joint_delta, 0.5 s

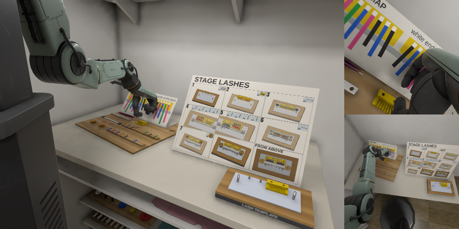R joints 17 12 76 -22 -54 36, 621 -215 50, 2 -2 -100, 70 -71 3, 11, tips 22 35 129, 24 78 131, 8 52 89, -14 48 80. Torso joints 826. Base. Camera -353 -259 384, 94 -8 -32, -8 -100 3

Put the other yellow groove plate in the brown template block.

R501502472494529512500t500500500i500500500m500500500r500500500 B500500500
